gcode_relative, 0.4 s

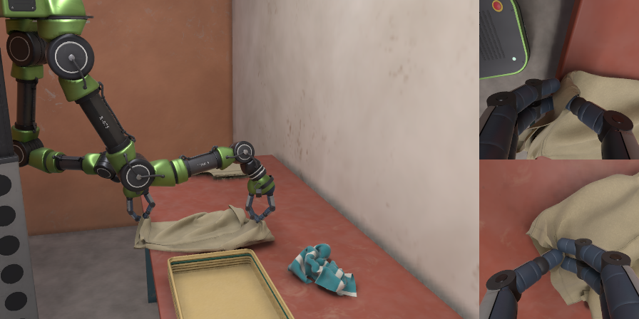R 620 -355 892, -3 2 -100, -80 60 4, 0, tips 0 -4 142, 12 6 144, -12 7 144. L 345 -23 844, 15 -11 -98, 97 -19 17, 0, tips 0 5 142, 12 -8 145, -12 -8 145. Base. Camera -295 -1588 1539, 54 80 -28, 83 -56 0

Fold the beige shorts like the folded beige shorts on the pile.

T1 G91 G1 X9.9 Y-9.5 Z-19.3 A-0.5 B-0.9 C0.0 S0.0
T2 G91 G1 X0.0 Y0.0 Z0.0 A0.0 B0.0 C0.0 S0.1
